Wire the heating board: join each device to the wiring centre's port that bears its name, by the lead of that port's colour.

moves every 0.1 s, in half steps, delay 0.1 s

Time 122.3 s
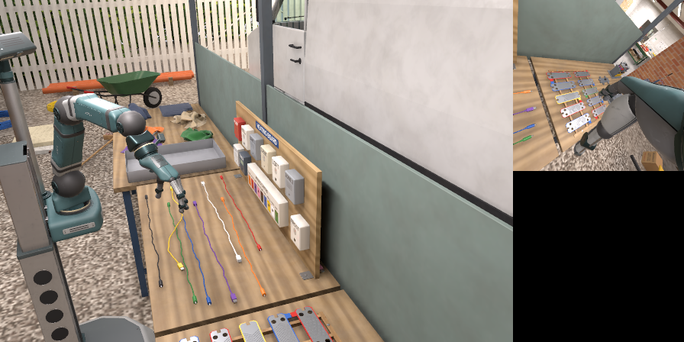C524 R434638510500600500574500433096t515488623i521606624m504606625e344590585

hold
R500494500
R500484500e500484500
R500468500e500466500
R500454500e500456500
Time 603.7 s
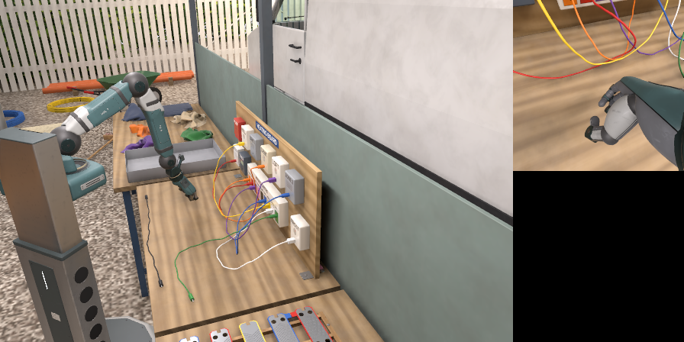C524 R411726692479579557576550458014t517527606i517567607m506544574e380586659

R527484442493492494500
R529490414490484490500
R524502399484476486500
R521508392483472486500
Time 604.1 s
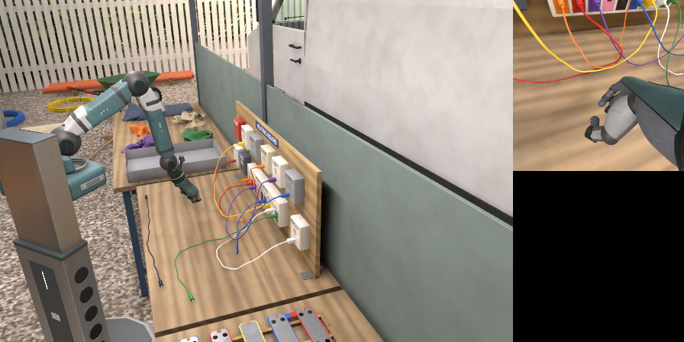C524 R415724679479583551582543462014t517527606i517567607m506544574e382583652

R519508390483474486500
R516508387481476484500
R516506389481476484500
R516506389479478485500
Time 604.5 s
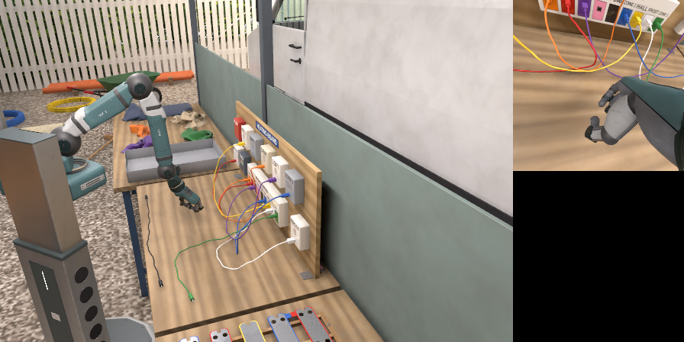C524 R420727653482592533593528475014t517527606i517567607m506544574e389584636

R514504388479480485500
R514504388477480485500
R514502388476482487500
R512502388474482486500
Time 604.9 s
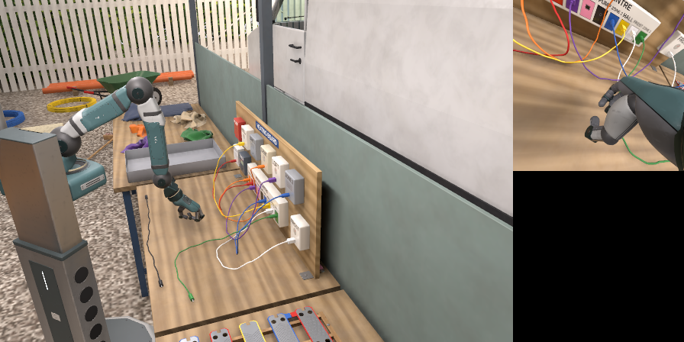C524 R422727632487598518598516484014t517527606i517567607m506544574e392584625

R512500388472482486500
R512498388472484488500
R512498388470484487500
R512498388468484489500
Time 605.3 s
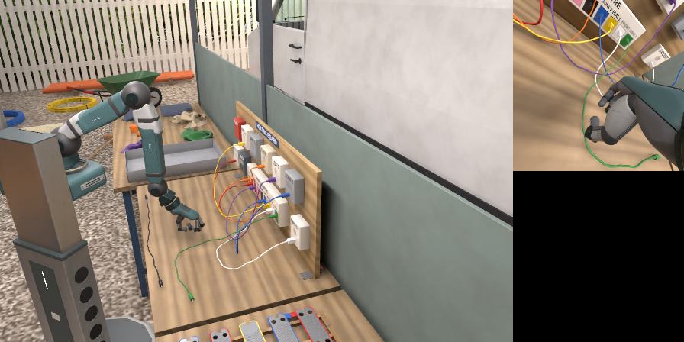C524 R425727609495600497600504495014t517527606i517567607m506544574e393585610

R509498389467484491500
R509496389465486491500
R509494389465486491500
R511494390465488492500
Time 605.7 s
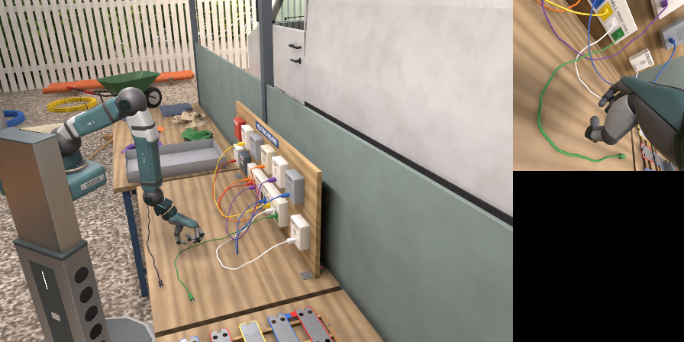C524 R428727585504596474600497506014t517527606i517567607m506544574e392587597

R511496392464488494500
R509496391462488496500
R509496391462490496500
R511496392462490498500
